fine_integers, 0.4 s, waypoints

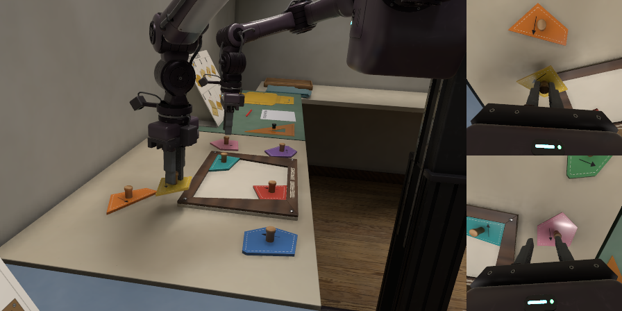R 450 -255 68, 3 2 -100, 28 -96 -1, 44. L 485 191 80, 1 0 -100, -32 -95 -1, 17. Base. Camera 266 876 384, 13 -93 -33, -99 -16 5
45031,-25526,6829,-30983,-4455,-550,4411,48526,19096,8031,-30940,5151,-73,1719,0,0,0

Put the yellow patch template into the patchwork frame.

45474,-28735,5834,-31037,-4505,26,4411,41982,9913,8013,-27805,14593,-46,22,-24,31,2
